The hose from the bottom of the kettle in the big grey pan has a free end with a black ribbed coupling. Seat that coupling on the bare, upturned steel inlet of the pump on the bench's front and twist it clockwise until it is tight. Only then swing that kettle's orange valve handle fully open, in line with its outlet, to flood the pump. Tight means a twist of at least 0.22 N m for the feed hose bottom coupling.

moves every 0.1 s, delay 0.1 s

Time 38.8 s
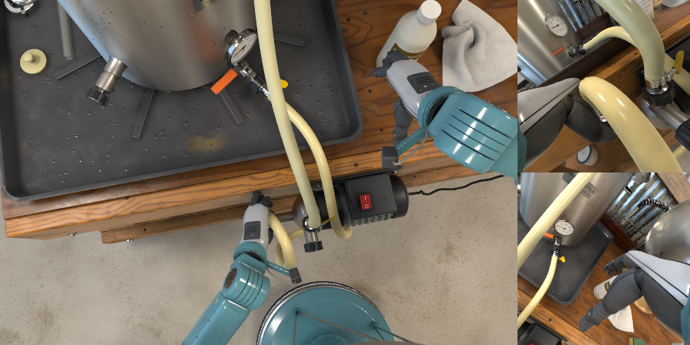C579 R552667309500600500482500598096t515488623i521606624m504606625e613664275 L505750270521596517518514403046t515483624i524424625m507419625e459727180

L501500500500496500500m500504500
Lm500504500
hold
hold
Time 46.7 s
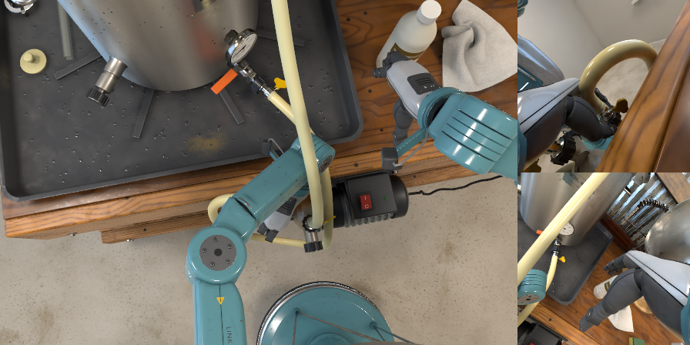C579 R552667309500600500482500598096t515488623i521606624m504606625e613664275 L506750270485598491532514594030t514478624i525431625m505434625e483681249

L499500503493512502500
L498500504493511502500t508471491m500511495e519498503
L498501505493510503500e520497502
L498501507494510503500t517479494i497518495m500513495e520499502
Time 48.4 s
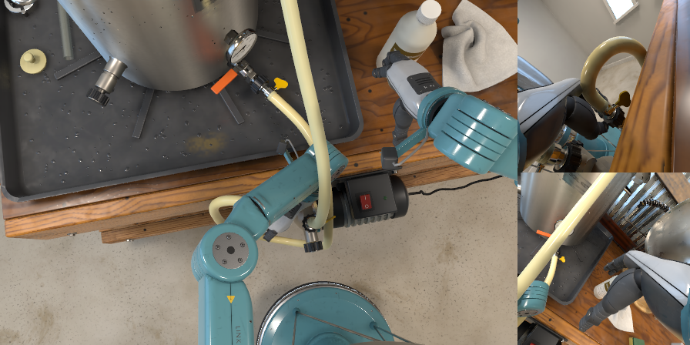C579 R552667309500600500482500598096t515488623i521606624m504606625e613664275 L507750269484598488551519584013t503465621i525432626m506441623e487679250

hold
L500500501500500500500
hold
Lt513477492i496521494m500509496
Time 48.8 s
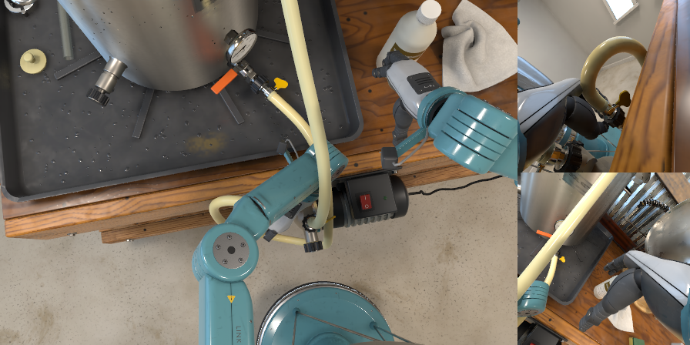C579 R552667309500600500482500598096t515488623i521606624m504606625e613664275 L507750268485598488550518584010t504463620i525433626m506444622e486679250

hold
hold
Lt512483494i497521494m499507498
L497501504
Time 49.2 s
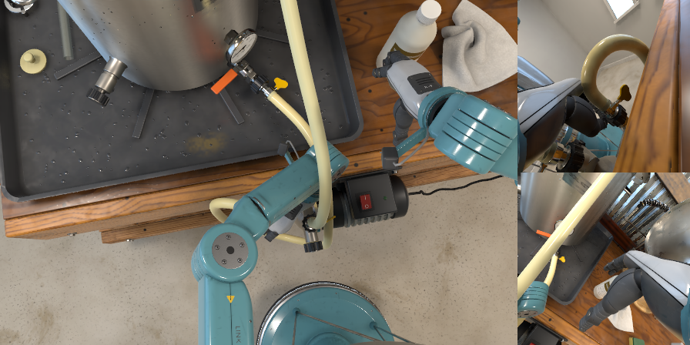C579 R552667309500600500482500598096t515488623i521606624m504606625e613664275 L508750268484598487550519584002t506458619i523434626m507447621e486679250

Li498519494
Lt511488495i498518494m500503498
Lt508505502i500504498m500490502
Lt504523504i501491499m500479503
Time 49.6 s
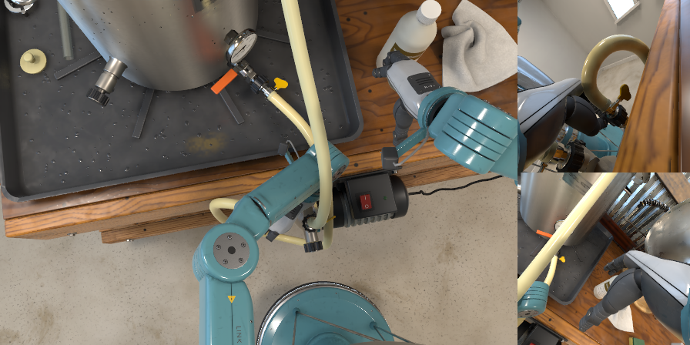C579 R552667309500600500482500598096t515488623i521606624m504606625e613664275 L508750268484598486550520584002t506458620i523435627m506447622e487679250

Lt504527504i500490499m500475504
Lt507527503i500487499m500481502
Lt510517500i500492499m500491500
Lt506505500i500496500
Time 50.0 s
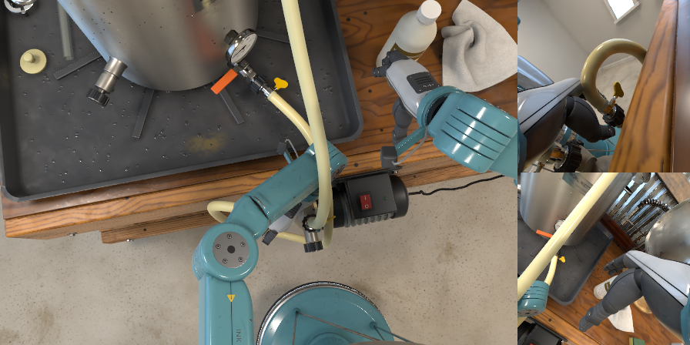C579 R552667309500600500482500598096t515488623i521606624m504606625e613664275 L507750269483598488550519584048t511485624i523423625m506422626e487679250

Lt502498500
Lt499495501m500501500
Li500501500
Lt500498500
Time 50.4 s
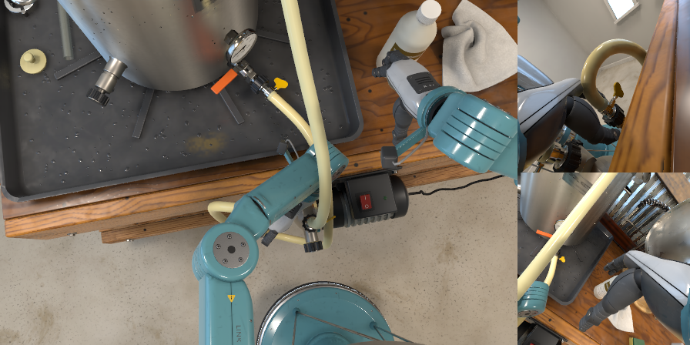C579 R552667309500600500482500598096t515488623i521606624m504606625e613664275 L507750269483598488550519585050t515486624i524421626m506421625e487679250

hold
hold
hold
hold
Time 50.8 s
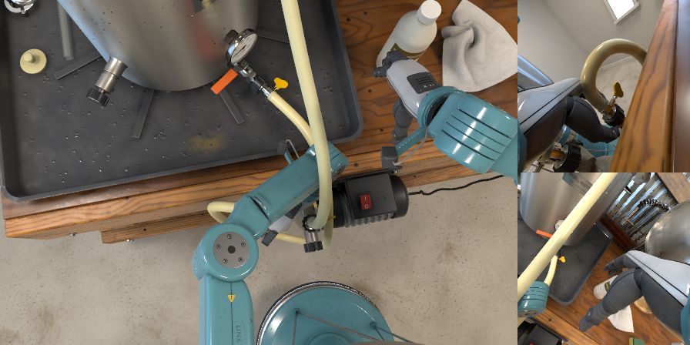C579 R552667309500600500482500598096t515488623i521606624m504606625e613664275 L507750269483598488550519585048t515485624i524421625m506422625e487679250

hold
L496500504500497500500
L494500507501494500500
L494500506503490501500
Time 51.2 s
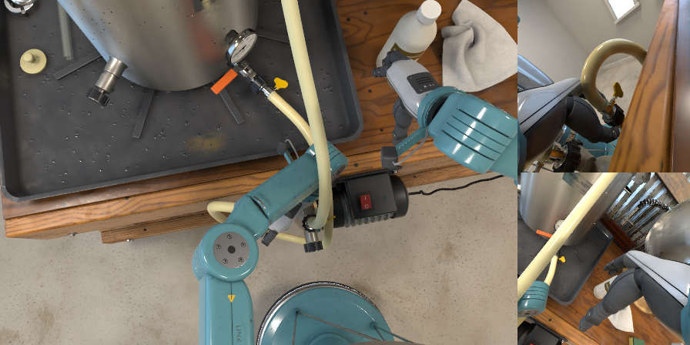C579 R552667309500600500482500598096t515488623i521606624m504606625e613664275 L507750269483598489547518586048t515485624i524421625m506422625e487679250

L495499504504486501500
L496499503503484501500
L496498502502483500500
L496498501502483500500
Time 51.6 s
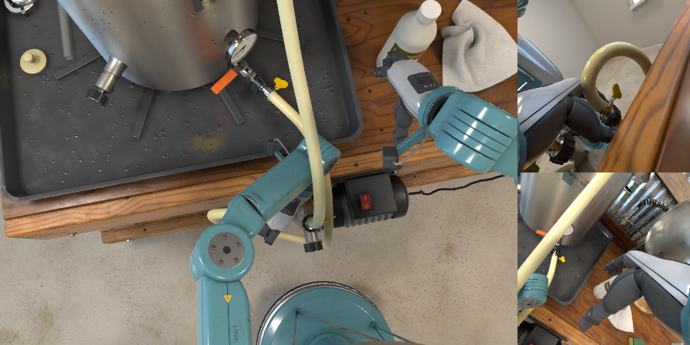C579 R552667309500600500482500598096t515488623i521606624m504606625e613664275 L507750270481598491528514595048t515485624i524421625m506422625e484680249

L496499501502484500500
L497499501503484501500
L498499500503484501500e490497499
L498500500502486501500
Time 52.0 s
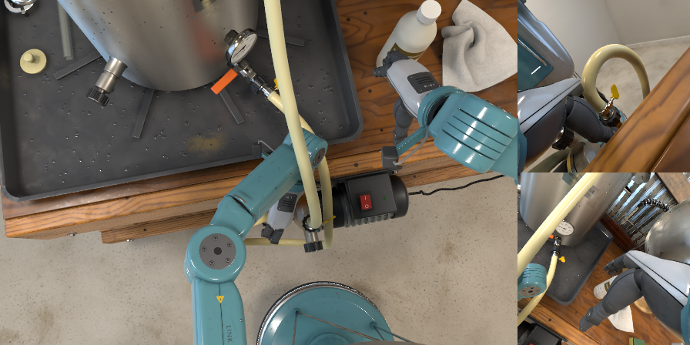C579 R552667309500600500482500598096t515488623i521606624m504606625e613664275 L506750271481598491505510599048t515485624i524421625m506422625e481680249

L498500500502489501500
L499500500501492501500
L499500500501495500500
hold
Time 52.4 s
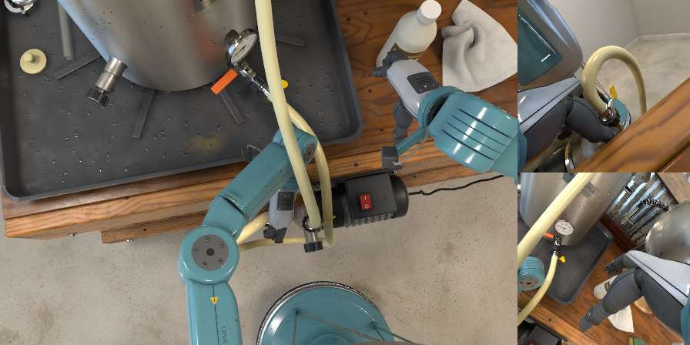C579 R552667309500600500482500598096t515488623i521606624m504606625e613664275 L506750271480597490490508599048t515485624i524421625m506422625e479680248

hold
hold
hold
hold
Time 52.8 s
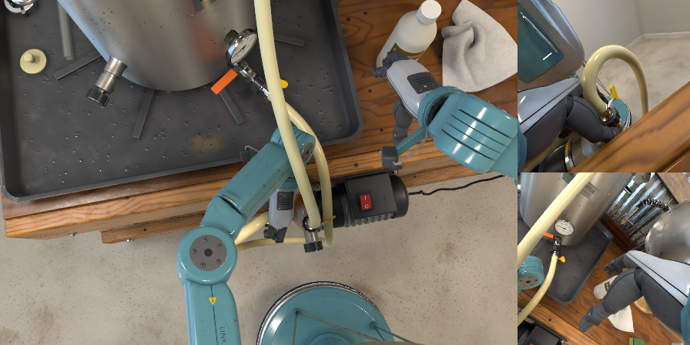C579 R552667309500600500482500598096t515488623i521606624m504606625e613664275 L506750271480598490489508599048t515485624i524421625m506422625e479680248

hold
Lm500501500
Lt500495500i500505500m500505500
hold
